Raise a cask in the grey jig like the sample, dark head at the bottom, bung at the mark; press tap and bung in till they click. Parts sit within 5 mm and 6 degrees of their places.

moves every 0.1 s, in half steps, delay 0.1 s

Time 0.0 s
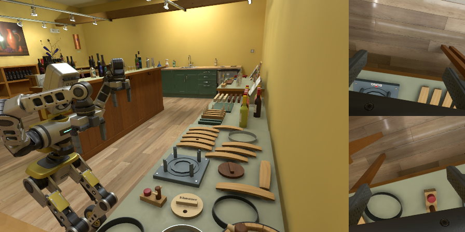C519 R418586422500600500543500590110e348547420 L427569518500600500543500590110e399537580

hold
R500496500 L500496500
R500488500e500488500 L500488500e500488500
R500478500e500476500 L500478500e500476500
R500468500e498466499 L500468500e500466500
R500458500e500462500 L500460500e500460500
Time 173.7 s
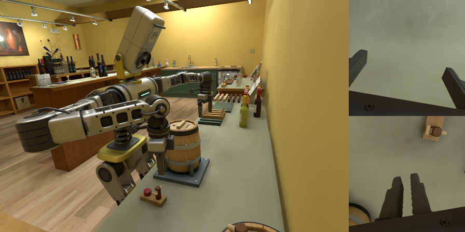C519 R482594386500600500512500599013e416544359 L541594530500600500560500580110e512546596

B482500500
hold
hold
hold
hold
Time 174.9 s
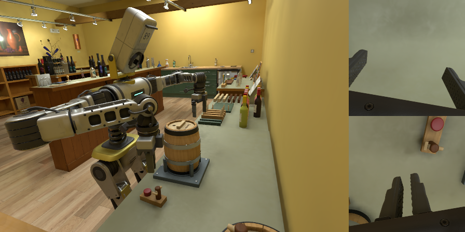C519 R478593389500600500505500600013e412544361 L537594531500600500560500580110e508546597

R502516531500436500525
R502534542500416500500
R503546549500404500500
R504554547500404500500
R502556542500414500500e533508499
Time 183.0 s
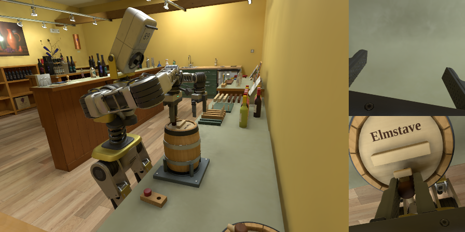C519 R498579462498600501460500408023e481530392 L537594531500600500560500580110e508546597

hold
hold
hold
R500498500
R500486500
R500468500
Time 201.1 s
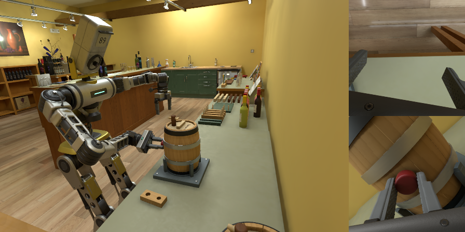C519 R485610467592500461466550420029e416591421 L482594554500600500560500580110e453546620

hold
R495500502
hold
hold
R492500503
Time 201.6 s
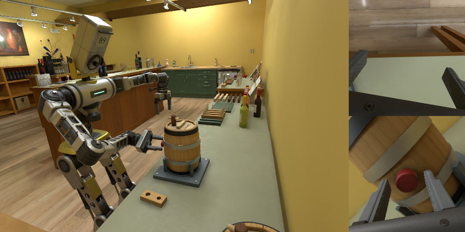C519 R484609468592500461466550420049e415591422 L482594554500600500560500580110e453546620

R479500509
R468500508500496500500
R464498502501492503500e471514481
R464494487500484504500e458502454
R464490472500476504500e455476427
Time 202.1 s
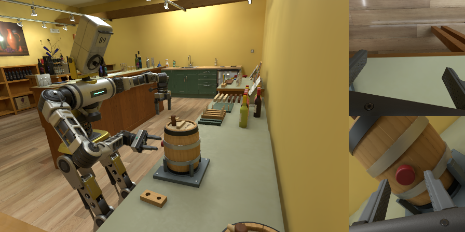C519 R475609467595502470473550418049e410593417 L482594554500600500560500580110e453546620

R463486458501466503500e446448406
R457484452503460499500e429430396
R458484456502462496500
R465486466500470496500
R477490477500480496500
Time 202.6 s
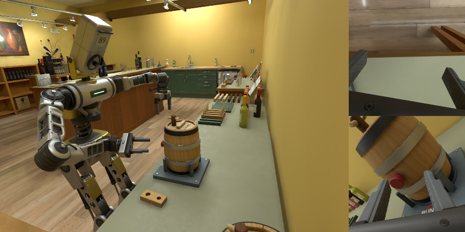C519 R465605457600502499498551414049e392577394 L482594554500600500560500580110e453546620

R487496486499490497500
hold
R498500499500498500500
hold
hold
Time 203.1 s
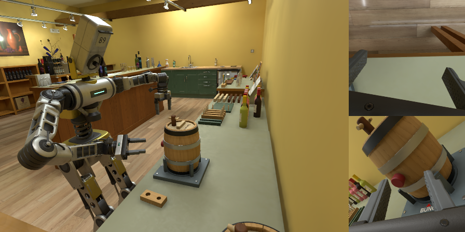C519 R463604456600500504504551414049e388574391 L482594554500600500560500580110e453546620

hold
hold
hold
hold
hold
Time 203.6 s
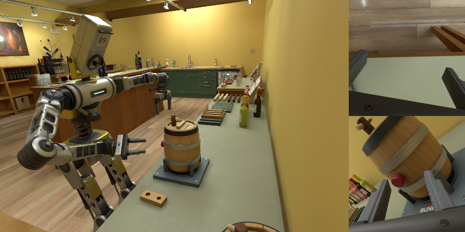C519 R463604456600500504503550414049e388574391 L482594554500600500560500580110e453546620

hold
hold
hold
hold
hold
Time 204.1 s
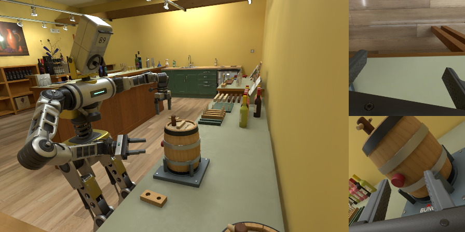C519 R463604456600500504503550414049e388574391 L482594554500600500560500580110e453546620

done
